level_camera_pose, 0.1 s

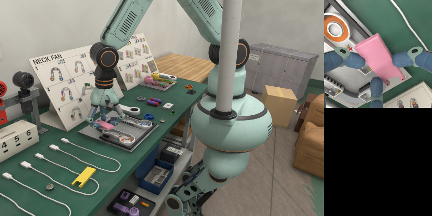R -172 436 726, -2 100 0, -99 -2 11, 37, tips 0 -27 131, 25 14 132, -21 10 132. Base. Camera 1315, 4 44 90, 100 -8 0
R457609431498600500401498511037t500500500i500500500m500500500 B500500500

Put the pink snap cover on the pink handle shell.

R462609447498600502400498509022t500504499i491494495m506503498
